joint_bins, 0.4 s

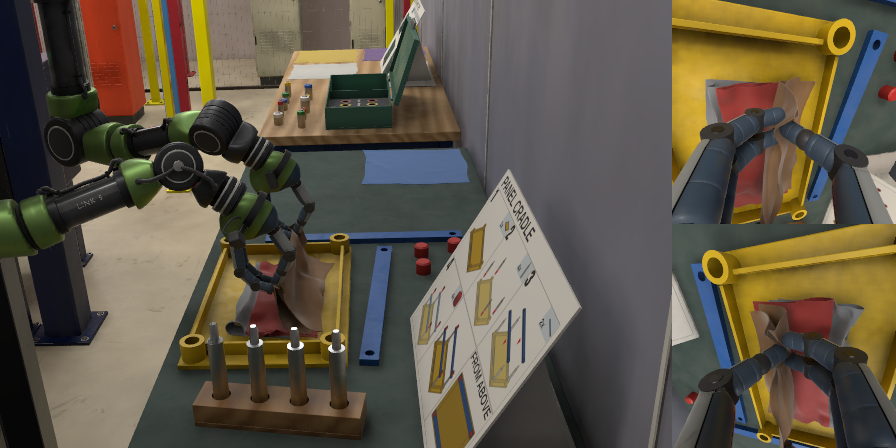R joints -21 -13 118 -21 -53 -155, 482 -113 97, 27 0 -96, -96 -1 -27, 0, tips 0 -5 141, 12 7 144, -12 7 144. L joints -26 -8 114 -26 -57 -149, 497 82 98, 25 1 -97, 97 1 25, 0, tips 0 4 141, 12 -7 145, -12 -7 145. Torso joints 717. Base. Camera 661 -1189 668, -6 91 -40, 100 5 -4

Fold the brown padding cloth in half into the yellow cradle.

120 115 123 106 149 152 0 128 128 128 128 128 128 128 128 128 119 112 125 103 150 156 0 128 128 128 128 128 128 128 128 128 128 128 128 128
